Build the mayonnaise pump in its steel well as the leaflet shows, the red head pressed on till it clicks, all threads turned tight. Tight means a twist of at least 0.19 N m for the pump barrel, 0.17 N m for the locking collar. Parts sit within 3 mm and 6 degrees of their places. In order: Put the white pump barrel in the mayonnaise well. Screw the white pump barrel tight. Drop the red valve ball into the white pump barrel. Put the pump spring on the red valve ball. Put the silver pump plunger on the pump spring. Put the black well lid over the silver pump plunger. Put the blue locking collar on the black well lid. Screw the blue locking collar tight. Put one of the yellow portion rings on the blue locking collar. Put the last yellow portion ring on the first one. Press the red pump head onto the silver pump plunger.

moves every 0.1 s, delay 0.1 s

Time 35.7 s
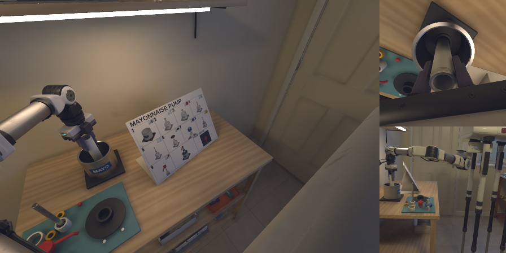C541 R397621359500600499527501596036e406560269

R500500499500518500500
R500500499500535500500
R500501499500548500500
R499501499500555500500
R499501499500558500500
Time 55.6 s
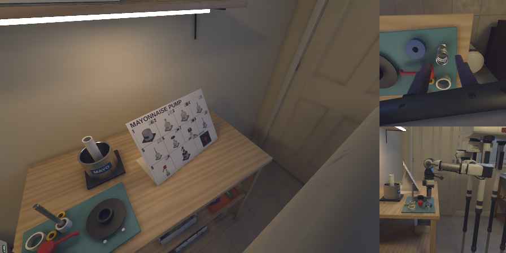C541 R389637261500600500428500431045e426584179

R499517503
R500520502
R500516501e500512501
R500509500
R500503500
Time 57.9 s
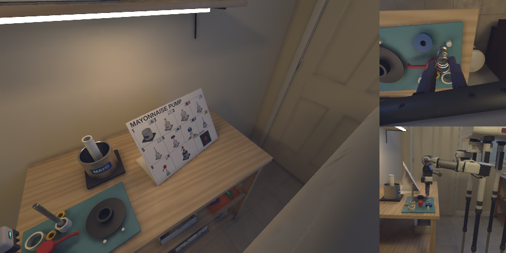C541 R395626272500600499428499431024e421579185

R521466544501500500500
R519466547
R517467550e479468543
R514469552e483460547
R512470553e485468550
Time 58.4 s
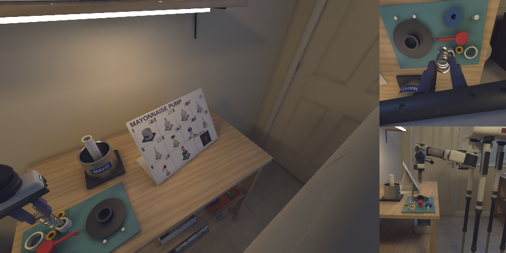C541 R403610296499600499428499431024e409563207

R509472554e487477551
R505474555
R502477556
R499480557
R494483558501500500500
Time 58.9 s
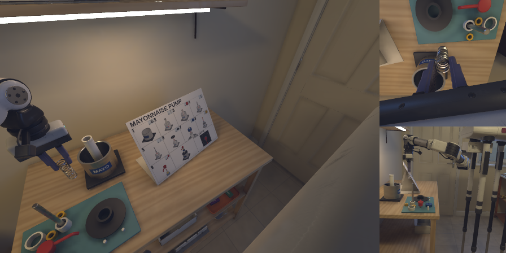C541 R405597326500600499428499431024e404553237

R490486559
R486492558
R485497555
R487501544
R491503530
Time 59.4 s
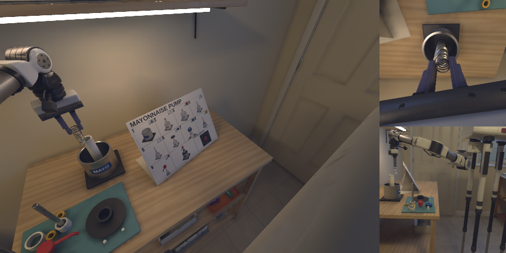C541 R399592355500600499428500431024e407552267

R495502515
hold
hold
hold
hold
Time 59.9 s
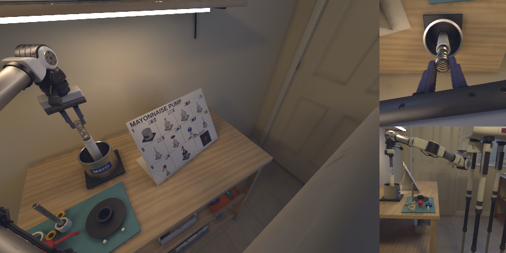C541 R398593359500600500428500431024e408553271

hold
R499504500
R499508500
R499509500
R499507500
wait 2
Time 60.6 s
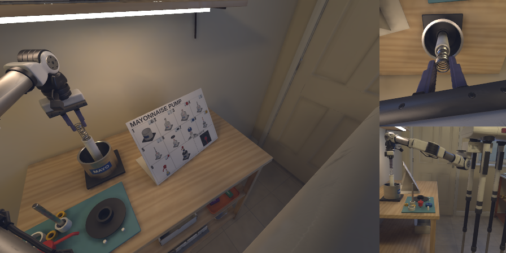C541 R397596359500600500428500431024e408554271

hold
R500509500
R500518500
R500524500
R500524500
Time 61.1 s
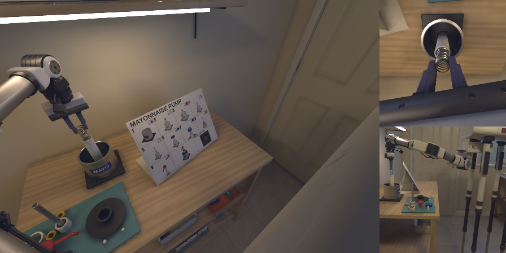C541 R397601359500600500428500431024e407557270

R501519500
R500513500
hold
R500502500
hold
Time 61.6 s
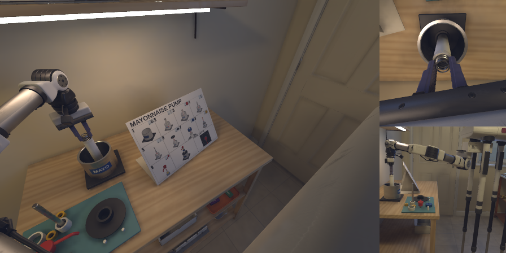C541 R398609359500600500428500431024e406560269

R500500500
R500500500500500500513
hold
hold
hold
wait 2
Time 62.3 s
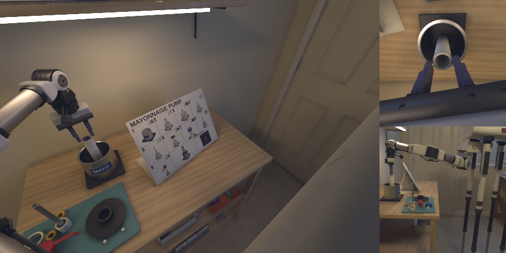C541 R398609359500600500428500431037e406560269

R500494499500500500503
R499488497500499499500
R494487487498495498500
R489489475496491496500
R485490462494485492500
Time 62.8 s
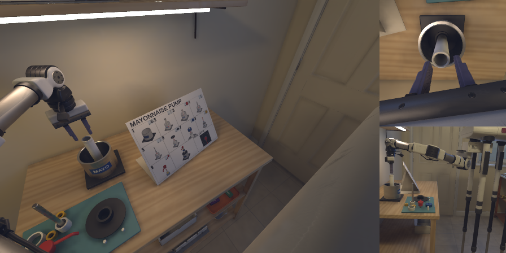C541 R396605355502600498431500427040e405558266

R481491452492479489500
R481493447491474486500e494499469
R482495447492472484500e497492465
R483498447494470483500e497495461
R484500448495469482500
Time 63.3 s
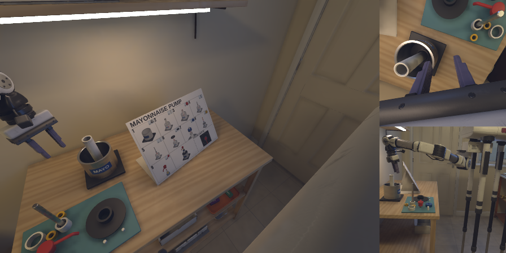C541 R387601329528596492469501405040e403556248

R486505449497469481500
R488511451500470481500
R491519454502472482500
R495525458503474484500
R501531467503478487500e510526450
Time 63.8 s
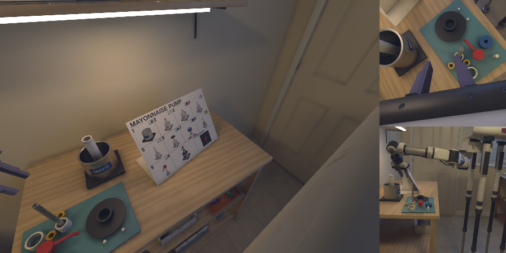C541 R381607303557580515525501403040e403569220

R506532476503482490500
R509526488503488493500
R509518497502494496500
R505509501
R502503500500499500500
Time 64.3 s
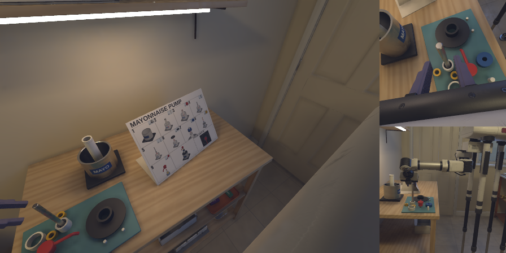C541 R384620294562571534547500412040e407578206

R500500500
R500500500500500500500
R500501501
R504506503
R509511505499500500500
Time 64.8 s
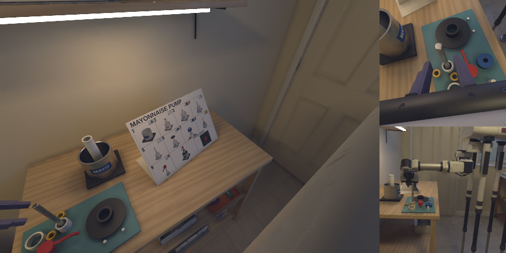C541 R385621295562571534548500412040e407579206

R512515506
R513515507
R512513507
R509511505
R505507503
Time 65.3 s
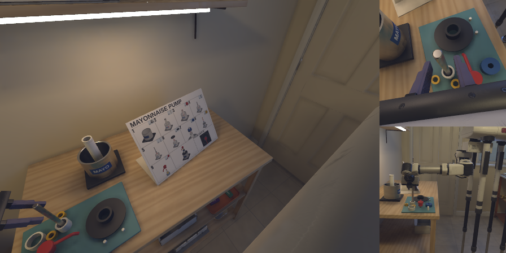C541 R391628298562571533548499412040e408582205

R502502501
hold
hold
R500500500500500501460
hold
R500500500500500500500
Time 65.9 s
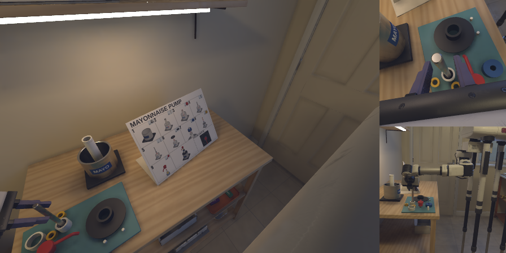C541 R392629298562571533548500412040e408582205

hold
hold
hold
hold
hold
R500487500
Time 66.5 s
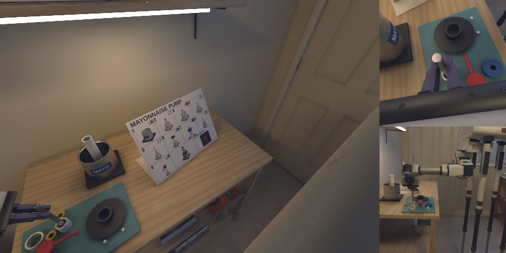C541 R392629298562571533548500412013e408582205

R500476500e500486500
R500474501e500483501
R501477504
R502473513
R503467523
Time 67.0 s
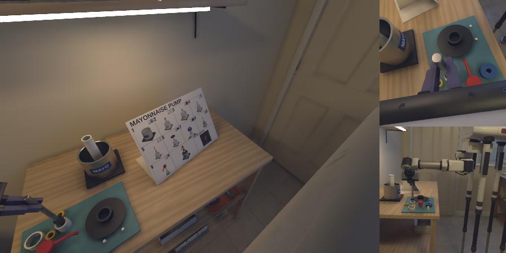C541 R392615301562571533548500412013e407574207

R504462531
R505458536
R506458539e492477534
R507460541e494478535
R507462543501500499500e495480539
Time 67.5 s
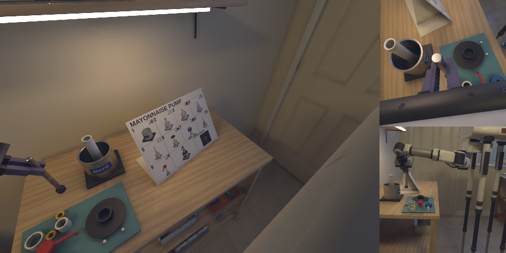C541 R395595320562571533548499412013e403564223

R506465545
R506468548
R507473550
R508481552
R507489551
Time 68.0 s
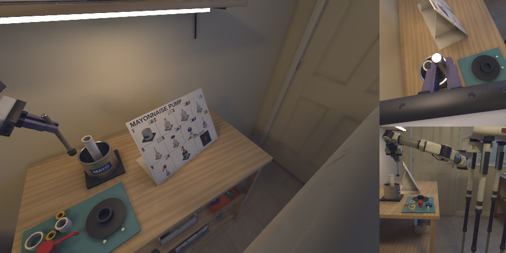C541 R399578349562571533547499412013e403557249

R505497541
R503502528
R501502514
hold
hold
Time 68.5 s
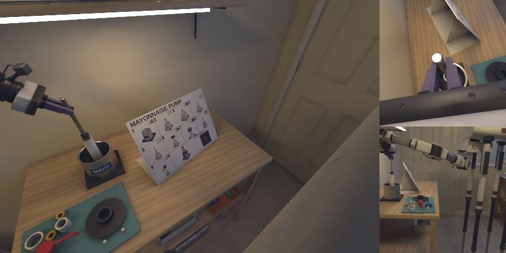C541 R400578360562571533548499412013e405557262

hold
R499505500
R499509500
R499510500
R500508500
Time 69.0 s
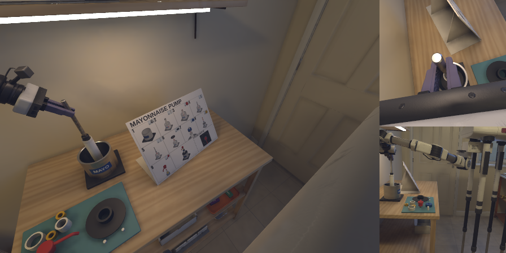C541 R399581360562571534548500412013e404558262

R500504500
R500501500
hold
hold
R500509500
R500520500e498506495
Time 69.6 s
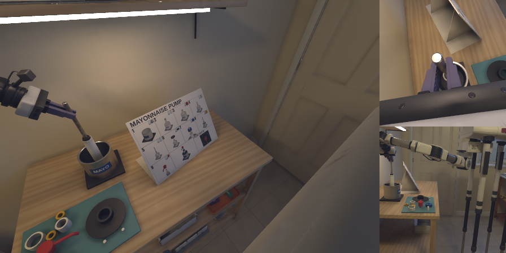C541 R399584360562571533548500412013e404560261

R499531500
R499536500
R500536500
R500531500
R500521500
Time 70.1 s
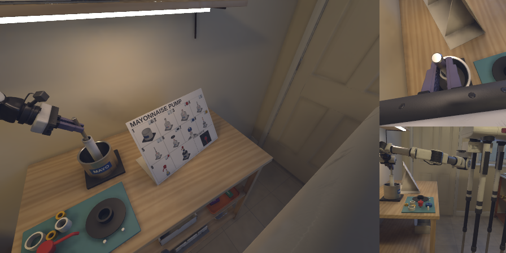C541 R399601360562571534548500412013e402568259

R500513499
R500506500
hold
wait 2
R500500500500500500521
hold
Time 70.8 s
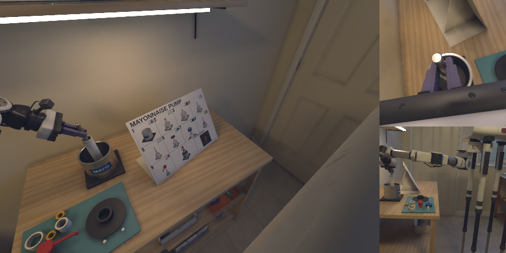C541 R399605360562571533548500412013e401569258

hold
hold
hold
hold
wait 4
R493493496500500500540
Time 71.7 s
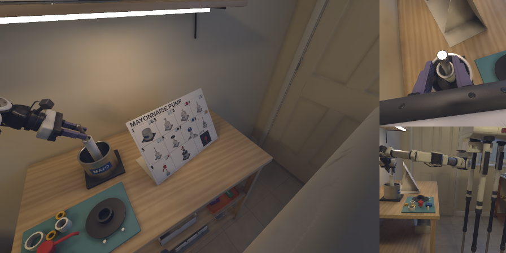C541 R399604360562571533548500412034e401569258

R487486491
R487489486
R491498480
R492509467e496502469
R492517453501502500500e496505456
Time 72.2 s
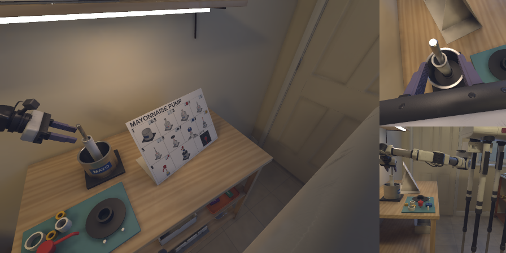C541 R394602350562571534548500412068e400568251

R497523444501507499500
R503527443500512499500
R512532448500516499500
R521536452500517498500
R528538457500518498500e502518475
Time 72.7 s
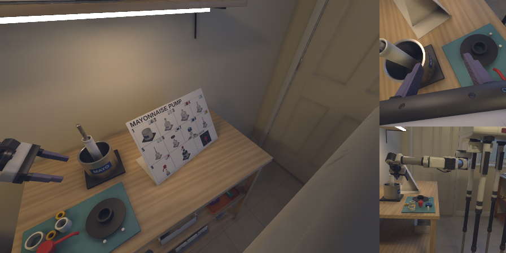C541 R398618321569569521528500404074e400577230

R533540462500519498500
R534543467499518498500
R531544473499515499500
R524535483500510499500
R518525492500506499500
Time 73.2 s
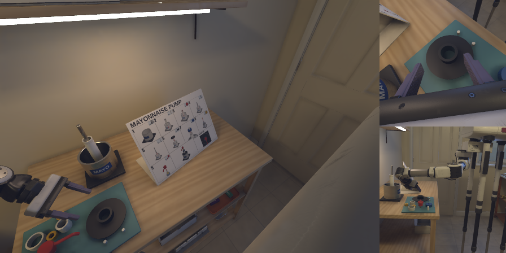C541 R414640305574567501500500400074e402589221

R510513498
hold
R500500500
hold
R501501500
R507508500500501501500
R513515500e500504500
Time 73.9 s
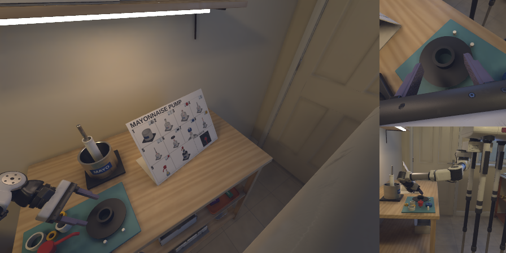C541 R417643305574567498498500400074e403591221

R515518500e501504497
R515519500e502508496
R514518499
R512515499499499500500
R507508500
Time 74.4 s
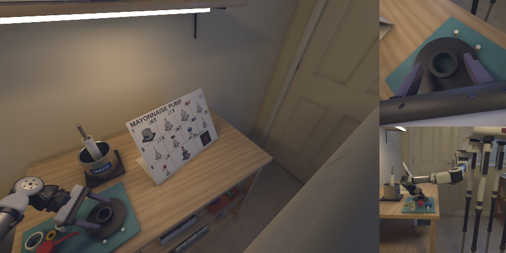C541 R425652304574567498497500400074e403594220

R502502500500500500500
hold
hold
R500500500500500500466
hold
hold
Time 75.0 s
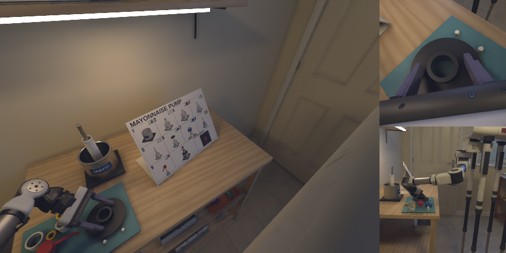C541 R426653305574567498498500400067e404595220

hold
hold
hold
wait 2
R500486500
R499470502
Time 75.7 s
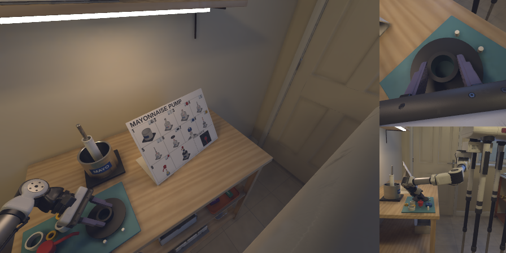C541 R426651304574567498498500400051e404594219

R496455506
R494446512
R492442516
R492442518e495471519
R492442520e496468522
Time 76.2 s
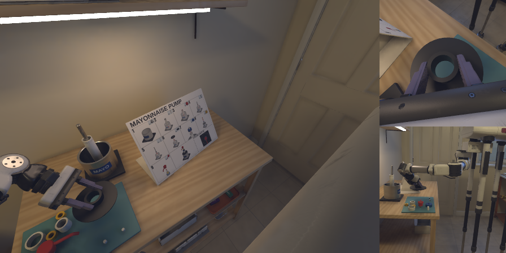C541 R423624311574568498498499400051e401581225

R492443523e497472524
R490445525500495499500e499474521
R489447528500490499500e501473518
R487450533501486500500e502475518
R485453539501483500500e503477519
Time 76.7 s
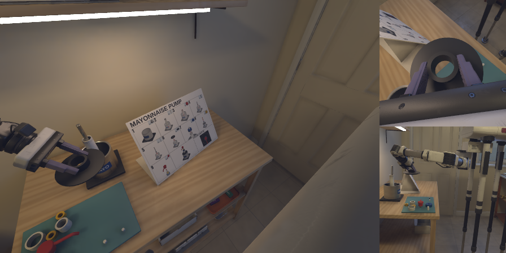C541 R417594326573568507510499401051e401565236

R482462544501481499500e502481525
R479473548500481499500e503486528
R475487551500482500500e503493533
R474499551501484500500e502500537
R478506541501488500500e502503531
